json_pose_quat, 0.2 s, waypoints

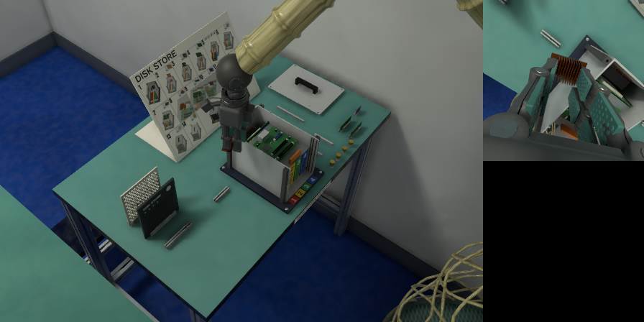R 806 -250 210, 1 0 -100, -21 -98 0, 27. Base. Camera 699 627 1187, 6 -63 -77, -99 -10 0
{"arm": {"position": [0.806, -0.250, 0.210], "rotation": [0.000, -0.994, 0.108, -0.004], "gripper": 0.027}, "base": [0.000, 0.000, 0.000]}

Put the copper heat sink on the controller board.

{"arm": {"position": [0.726, -0.285, 0.218], "rotation": [-0.001, -0.966, 0.259, 0.001], "gripper": 0.000}, "base": [0.000, 0.000, 0.001]}
